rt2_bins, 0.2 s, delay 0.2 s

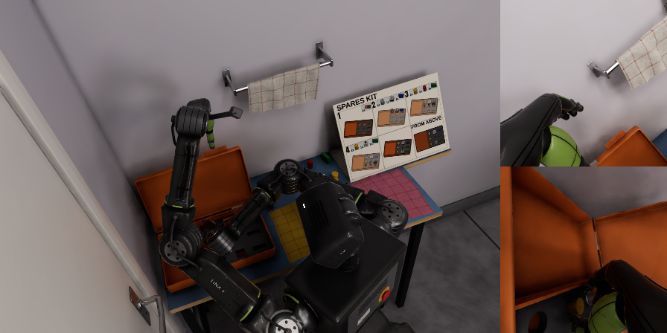R 464 123 45, 20 -43 -88, 95 31 7, 18, tips 15 24 124, 15 72 125, 7 43 72, -10 41 63, -21 39 58. L 481 17 470, 28 -20 -94, -77 54 -34, 96, tips 15 12 123, 21 -106 124, 4 -106 125, -13 -107 122, -28 -104 102. Base. Camera -311 444 1152, 60 -40 -69, -67 -73 -15

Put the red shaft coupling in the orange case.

0 126 125 138 128 128 128 209 128 128 128 128 127 128 128 128 128 128 128 128 128 128 128 128 128 128 128 128 128 0 128 128 128 128 128 128 128 128 128 128 128 128 128 128 128 128 128 128
